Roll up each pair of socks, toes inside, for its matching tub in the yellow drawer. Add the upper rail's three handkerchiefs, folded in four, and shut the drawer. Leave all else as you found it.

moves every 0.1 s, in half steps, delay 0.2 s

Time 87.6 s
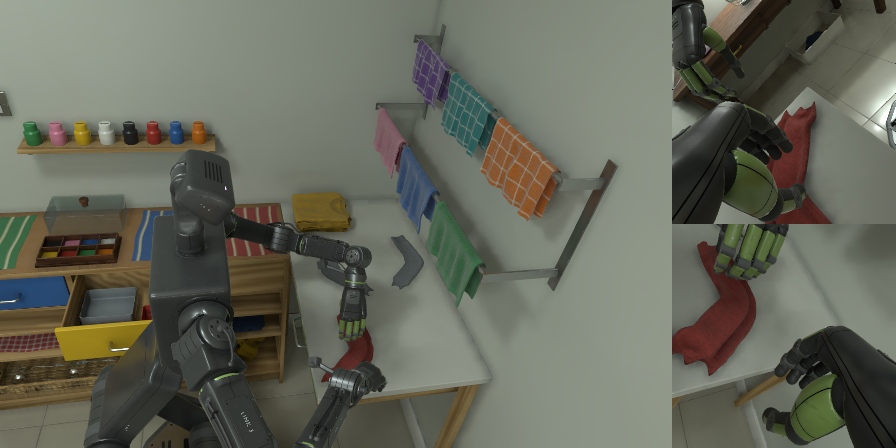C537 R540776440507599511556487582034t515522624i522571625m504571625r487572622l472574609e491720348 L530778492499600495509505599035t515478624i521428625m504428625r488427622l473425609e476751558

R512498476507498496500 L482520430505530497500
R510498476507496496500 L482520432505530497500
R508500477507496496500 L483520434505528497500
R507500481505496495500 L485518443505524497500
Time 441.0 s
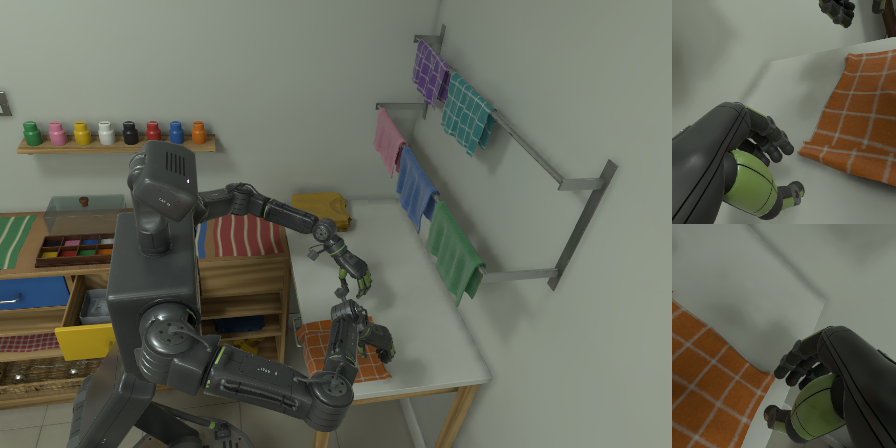C537 R548776471499600500596501529029t514525624i521569625m504569625r487570622l472572609e512710389 L537776531513599490414516548029t515475624i521431625m504431625r487431622l473429609e440724572

R474494489503500497500 L473496491501470504500e486498507
R471496491501502496500 L471496491501470502500
R471498491501502496500 L471496492503470503500
R471498491502500494500t501499500i500501500 L471496491503470505500i500499500m500499500r500499500l500499500
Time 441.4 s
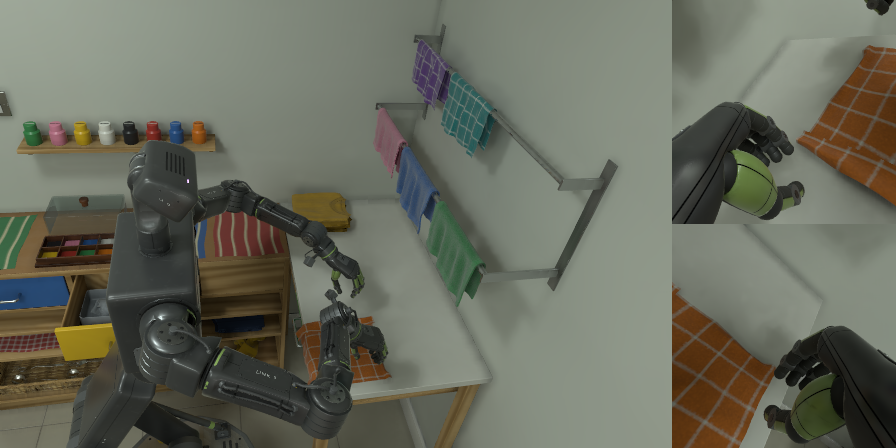C537 R543775469502600501596498529029t514525624i521569625m504569625r487570622l472572609e511711386 L531775530512599494405513527029t515475624i521431625m504431625r487431622l473429609e436723574

R471498491502500494500 L471496491501470504500
R473498491501500496500t500499500 L470498490501472504500
R473498491501500496500 L471496491501474502500
R475498492 L475496492501478502500
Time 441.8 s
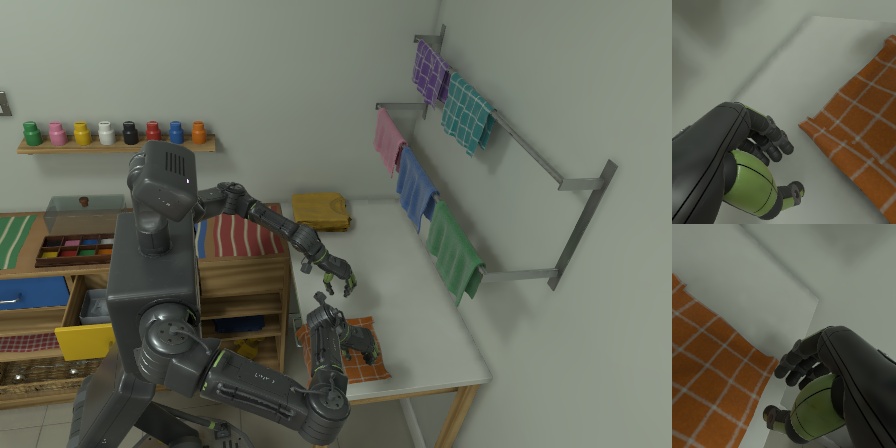C537 R537775468506600502596493528030t515524624i521570625m504569625r487570622l472572609e511713384 L525775529511599498401511505030t515475624i521431625m504430625r487430622l473428609e433725574

R481498493501500498500 L481498493501482502500
R489498495 L487498495501488502500
R495500497
hold
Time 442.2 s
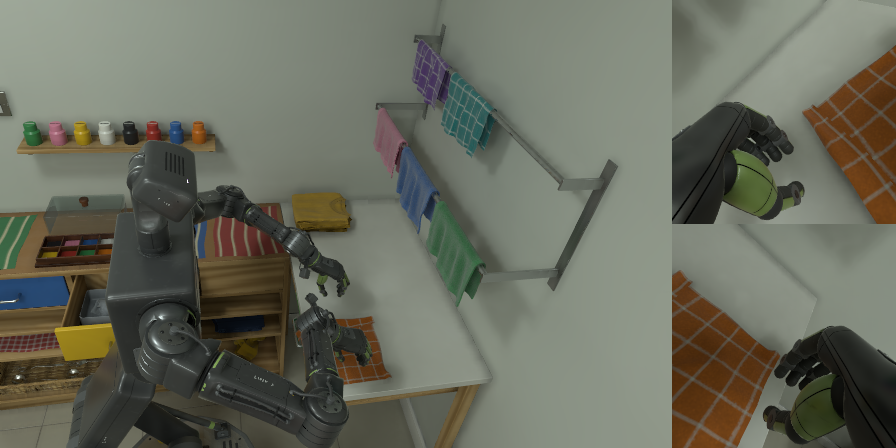C537 R533775466508600503596491528030t515524624i521570625m504569625r487570622l472572609e510714382 L520775528509600501401509489030t515475624i521430625m504430625r487430622l473428609e432728574

R498498499
hold
hold
L499504489500498500500
L501510480499496502500t500499500i500501500r500501500l499501500
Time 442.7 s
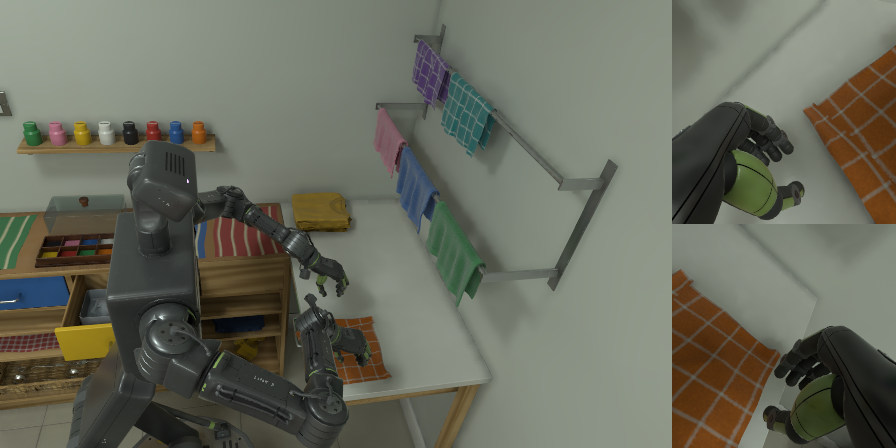C537 R533775466508600502596492528030t515524624i521570625m504569625r487570622l472572609e510714382 L520775528509600501401509488030t515475624i521430625m504430625r487430622l473428609e432728573

L502520469499494504500t501500500m500501500
L503526464500492506500t500499500m501500500l500501500
L501532463500494506500t501495499i500502499m500501499e529522475
Re502496501 L503534466499494504500t500500501i500501500m500499500r500501500l500501500
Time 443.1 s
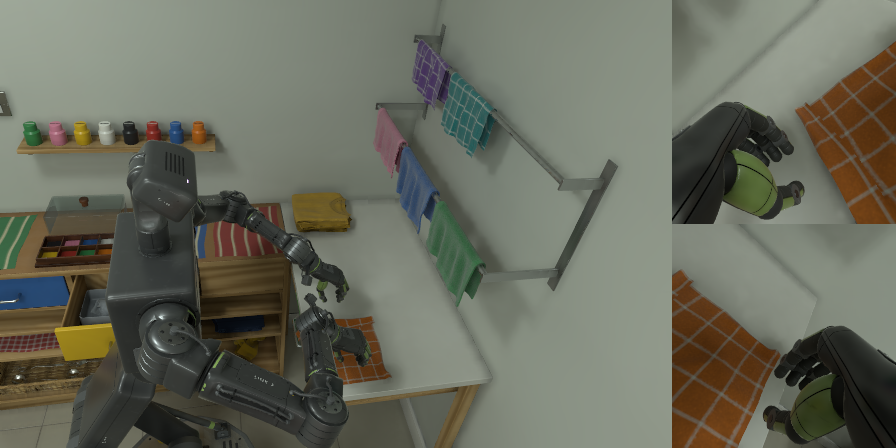C537 R533775467508600502596492528030t515524624i521570625m504569625r487570622l472572609e510714382 L521778523507600500401507485029t515475624i521431625m504431625r487431622l472429609e434731571

L502534469499496502500t500495499i500503500m500501500
L501536473t500501501i500501501m500502501r500502500l500501500
L500536477t500494499i500502500m500502500l500501500
L501532482500500500500t500502500i500499500m500502500
